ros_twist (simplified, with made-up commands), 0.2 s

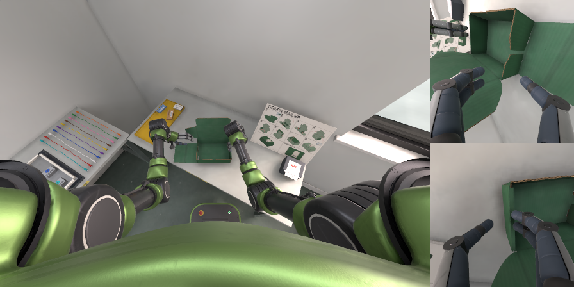R 511 -129 107, -1 15 -99, -1 99 15, 32, tips 0 -24 145, 12 24 149, -12 26 149. L 554 177 133, 10 -75 -65, -8 65 -76, 61, tips 0 40 146, 12 -38 147, -12 -38 147. Base. Head 0 62. Camera 101 0 963, 47 0 -89, 0 -100 0

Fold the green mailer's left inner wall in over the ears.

right_twist: {linear: {x: -0.005, y: 0.001, z: 0.003}, angular: {x: 0.00, y: 0.00, z: 0.00}}
right_gripper: {position: 0.031}
right_thumb: {thumb_x: 0.000, thumb_y: 0.000, thumb_z: 0.000}
right_index: {index_x: 0.000, index_y: -0.002, index_z: -0.005}
right_middle: {middle_x: 0.000, middle_y: -0.014, middle_z: -0.008}
left_twist: {linear: {x: -0.043, y: 0.185, z: -0.016}, angular: {x: 0.20, y: 0.03, z: -0.22}}
left_gripper: {position: 0.061}
left_thumb: {thumb_x: 0.000, thumb_y: 0.000, thumb_z: 0.000}
left_index: {index_x: 0.000, index_y: 0.000, index_z: 0.000}
left_middle: {middle_x: 0.000, middle_y: 0.000, middle_z: 0.000}
cmd_vel: {linear: {x: 0.002, y: 0.000}, angular: {z: 0.00}}
head: {pan: 0.00, tilt: 0.00}
